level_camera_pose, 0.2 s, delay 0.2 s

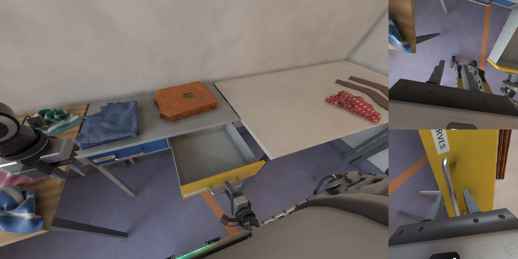R 153 647 204, -27 43 86, -13 -90 41, 45. L -343 365 157, 0 100 1, 96 0 29, 40. Base. Head -17 49. Camera 1347, 0 75 66, 100 0 0
R538662301473543586487410541045 L414591289500600501596500529040 B500500500 E500500

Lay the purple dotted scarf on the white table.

B483500500
